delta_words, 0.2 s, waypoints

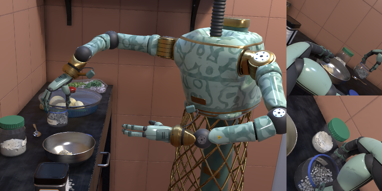R -272 427 1119, 1 100 1, -88 1 -47, 51, tips 14 7 105, 18 71 105, 4 70 105. L 9 418 973, -60 12 79, 80 4 60, 81, tips 13 10 103, 17 -89 104, 3 -89 105. Camera 559, 2 31 95, 100 -6 0

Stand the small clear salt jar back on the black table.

R left 2 down 30 near 2 ccw 2 close 15t501530495i499481497m501489498 L right 1 tipaway 0t500500500i500500500m500501500
